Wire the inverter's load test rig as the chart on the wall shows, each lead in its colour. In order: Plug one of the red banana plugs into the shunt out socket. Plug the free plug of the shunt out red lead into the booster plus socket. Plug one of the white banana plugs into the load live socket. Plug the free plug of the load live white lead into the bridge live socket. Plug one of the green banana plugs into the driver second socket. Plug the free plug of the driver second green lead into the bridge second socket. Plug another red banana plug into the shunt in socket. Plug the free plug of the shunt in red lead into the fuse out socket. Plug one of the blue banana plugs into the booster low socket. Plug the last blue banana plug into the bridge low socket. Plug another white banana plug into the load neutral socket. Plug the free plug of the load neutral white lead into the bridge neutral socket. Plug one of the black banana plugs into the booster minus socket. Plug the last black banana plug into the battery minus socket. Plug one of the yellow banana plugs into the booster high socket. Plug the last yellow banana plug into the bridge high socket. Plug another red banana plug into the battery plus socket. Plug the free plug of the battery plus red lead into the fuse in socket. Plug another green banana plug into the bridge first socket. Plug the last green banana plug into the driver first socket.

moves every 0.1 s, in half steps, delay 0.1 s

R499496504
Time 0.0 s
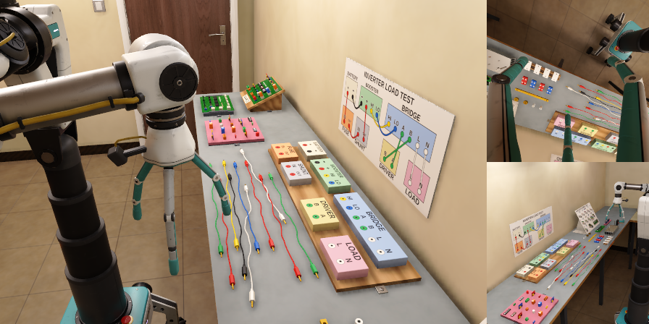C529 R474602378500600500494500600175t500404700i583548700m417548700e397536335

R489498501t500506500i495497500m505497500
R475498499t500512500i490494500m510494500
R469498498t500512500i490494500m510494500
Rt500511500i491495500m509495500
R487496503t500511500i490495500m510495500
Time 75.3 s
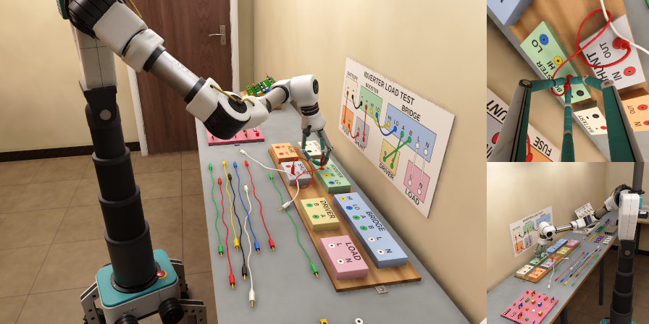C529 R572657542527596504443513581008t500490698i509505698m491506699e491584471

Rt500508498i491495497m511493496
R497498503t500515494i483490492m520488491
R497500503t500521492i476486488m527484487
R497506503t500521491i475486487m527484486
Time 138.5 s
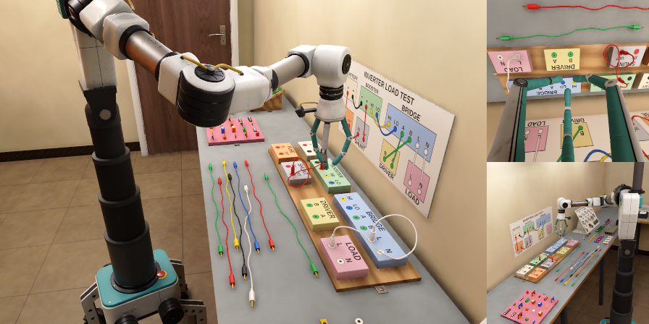C529 R560625484505599509541489590025t500481699i516509699m483509700e484553420

R394498643518542515500
R394500643517538514500
R395506642517536514500
R398526639515534513500
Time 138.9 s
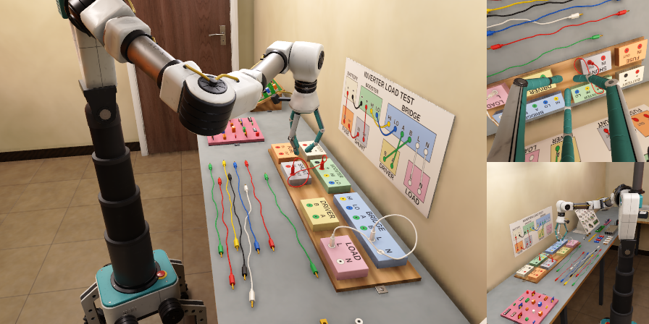C529 R544625507501598518561485578026t500481699i517509699m483509700e484559423

R405554629515532513500
R418594608514530512500
R435622584512528510500
R453634560509522508500
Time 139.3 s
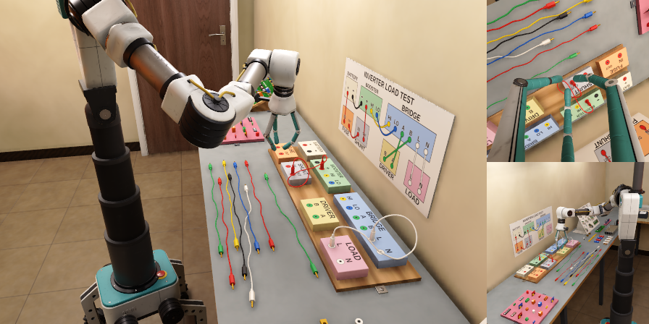C529 R530634527498597526575484565026t500481699i517509699m483509700e483569430

R465630541508518506500
R476610529
R479590522504508501500
R486568517
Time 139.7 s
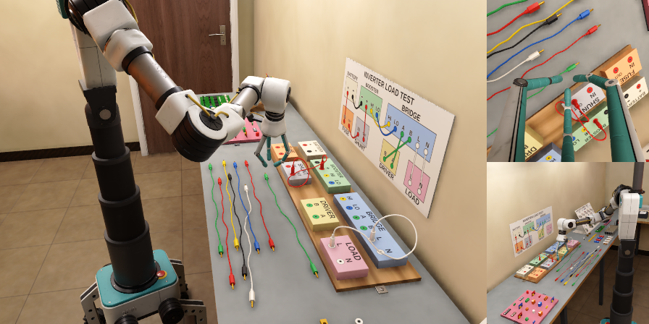C529 R525654534497596529581485557026t500481699i517509699m483509700e478580435

R487552513
R491538511
R494526508
hold
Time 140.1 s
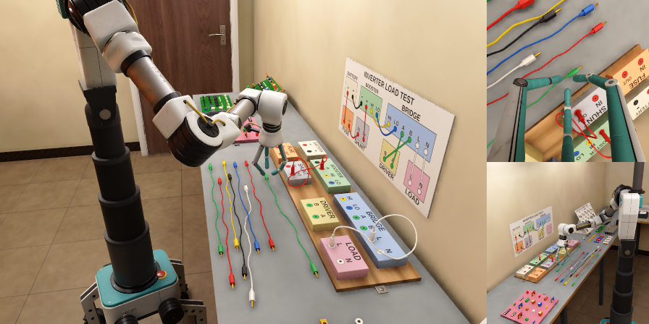C529 R523662536497595530582485556026t500481699i517509699m483509700e475584437

R496506502
hold
hold
hold
hold
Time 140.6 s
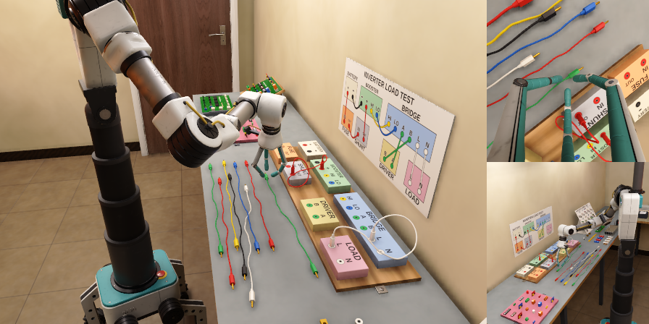C529 R523664536498595530582484556026t500481699i517509699m483509700e474585438

hold
hold
R497498500
hold
hold
Rt500502500i497499500m504498499
R499498502t500512496i484491494m517491494
Rt500503500i496498499m505498499
Rt500498501i503502501m496502501
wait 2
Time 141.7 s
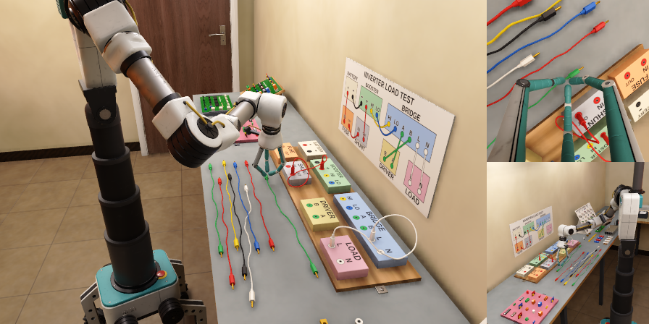C529 R523664536498595530582484556008t500487698i508505697m493504697e474585438

hold
hold
R495504509
R495510519
R494516529
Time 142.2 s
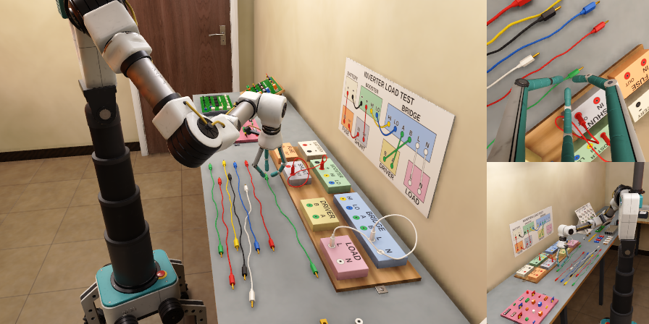C529 R523664536497595530582484556022t500482699i515509699m485509699e474585438

R494520532
R495522527
R496522520502498501500
R497520513
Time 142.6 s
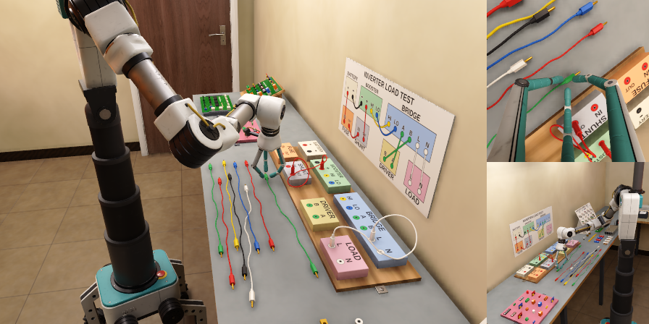C529 R522668541497595530582485556022t500482699i515509699m485509699e474588442

R496516507
R497514503500500500500
R497512500
R498508506
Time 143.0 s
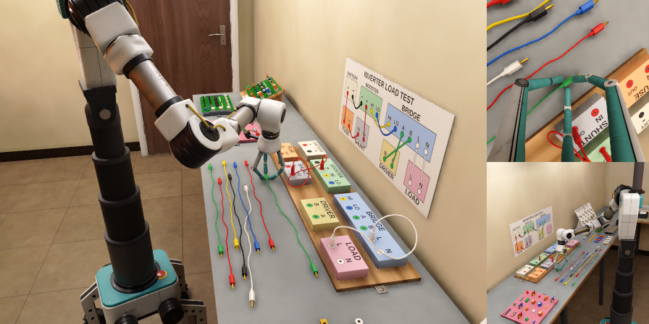C529 R522670542497595531581485556022t500482699i515509699m485509699e474589444

R495508512
R495506512i498499501
hold
Rt500504499i495497499m506497499
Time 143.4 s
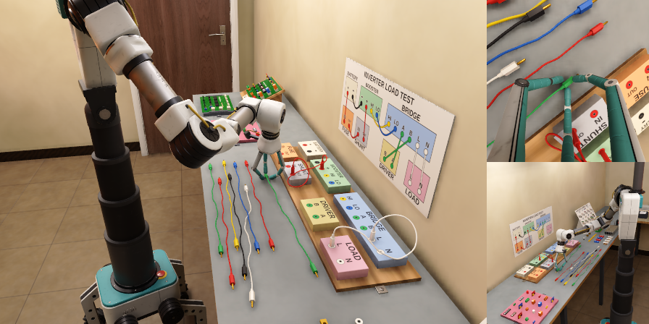C529 R522671543497595531581484556022t500483699i515508699m485508699e474590445

Rt500506498i494497498m508496498
Rt500499501i501501501m499501501
Ri503502502
R496504499500500500500t500500501i499500501m502499500
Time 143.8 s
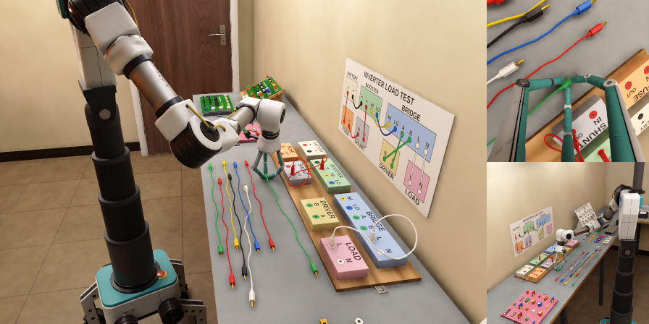C529 R522671544497595531581484556017t500484699i513507698m487507699e474590446

R496506499512500502500t500506498i493496498m509495497
R496510499526500503500
R496512499536500504500
R496510499537500502500t500503499
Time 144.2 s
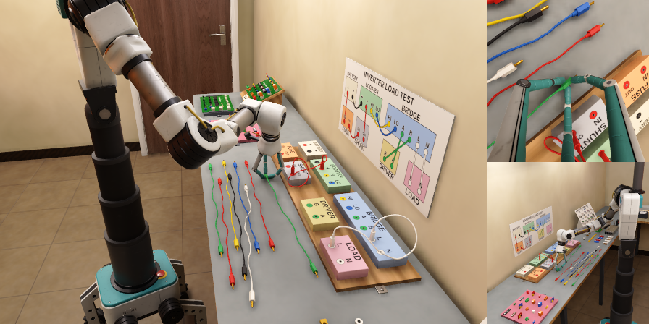C529 R522671544496592538581481555013t500487698i512506697m489506698e473590444

R496510502527500502500t500503499i493497498m507495497
Rt500504499i492496498m508494497
Rt500504499i490495497m510493496
Rt500505499i489494496m511492496
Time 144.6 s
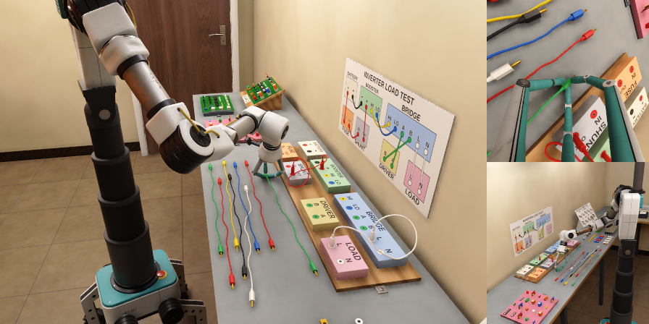C529 R522671545495586551582474552012t500488697i512506698m490506698e470589438

R496500502t500506498i488494495m512492495
R496494502t500507498i486493494m513491494
R496486502t500508498i485492494m514490494
R496474502t500509497i484491493m516490493
R497460500t500509497i486493494m514491494
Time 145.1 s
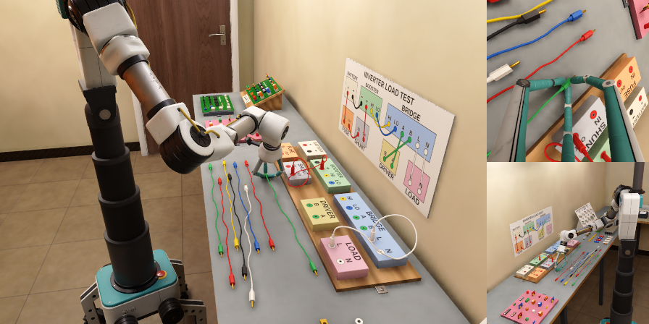C529 R522671545495586551582474552011t500488697i511506698m490506698e470589438

R497452500
R497460500
hold
hold
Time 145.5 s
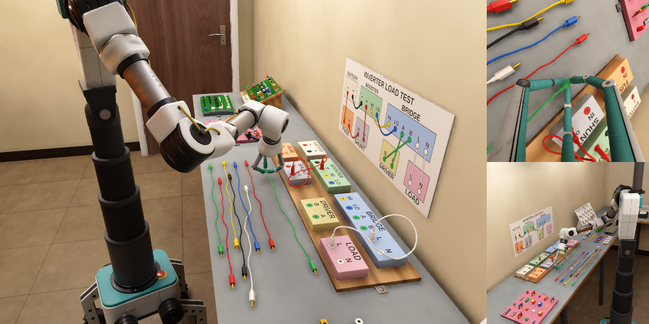C529 R522666545495586551582474552011t500488697i511506698m491505698e470587436

hold
hold
hold
R501474496t500507498i488494495m512493495
R503446490498498499500t500505499i489495496m510494496
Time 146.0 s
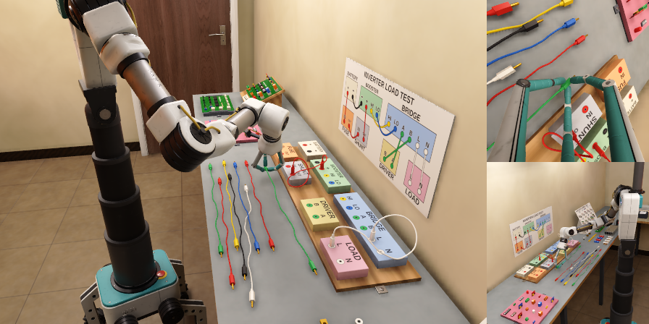C529 R522664545495586551582474552011t500488697i511506698m491505698e471587436

R507404482492492494500t500504499i490496496m509495497
R509376476485486487500t500504499i491497496m508495497
R517354464474476478500t500504499i492497497m508496498
R524350450465468471500m508496497
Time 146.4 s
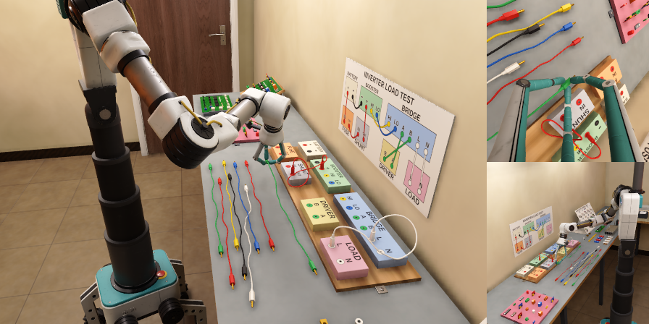C529 R523653543496587548579474555011t500487698i511506698m490505698e473582433

R536368426459462465500t500505499i491496497m510495497
R544398404455458463500t500506498i490495496m511494496
R550434390454456462500t500505499i491496497m509495497
R551462386452456460500t500503500i493497498m506497498
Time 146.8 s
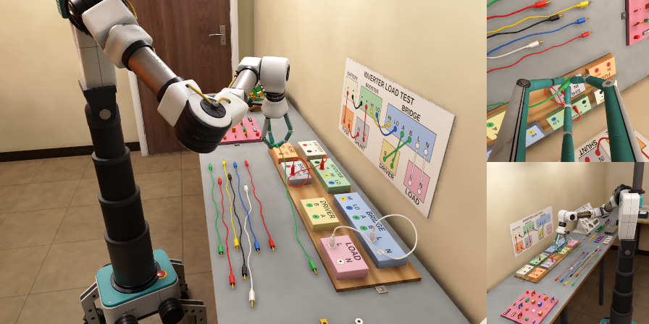C529 R529633531504595530563474573011t500487698i511506698m490505698e481571430

R548482392452456460500
R546492398452456460500t500503499
R543498405452456460500
R539502410452456460500
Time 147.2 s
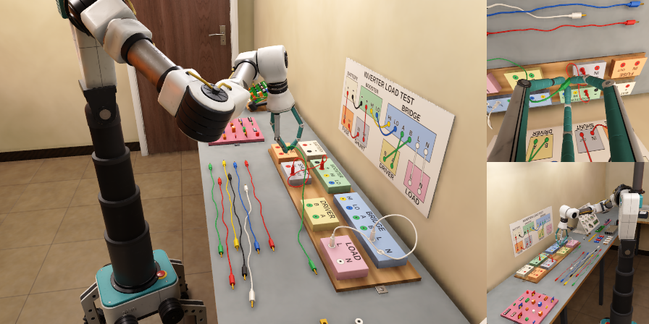C529 R538629513520598509539484591012t500487699i511506698m490505698e483563425

R534512416452456460500
R530522421454456459500
R525536430454456459500
R519550440454456459500
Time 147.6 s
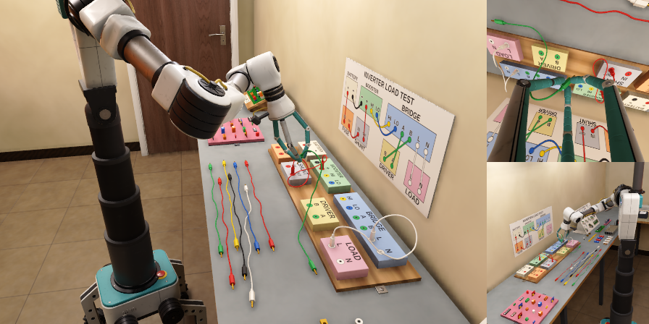C529 R546630498540591492515502599012t500487698i511506698m490505698e480560420

R514568452455458460500
R509582461457462464500
R506584474468470473500
R503578484481482482500
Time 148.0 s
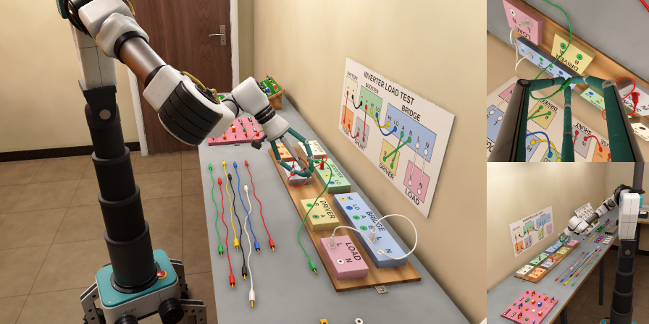C529 R550637489559579484497522597012t500487698i511506698m490505698e476562418

R501564490m506496498
R499552494497496495500
R498538496e499508504
R498528499
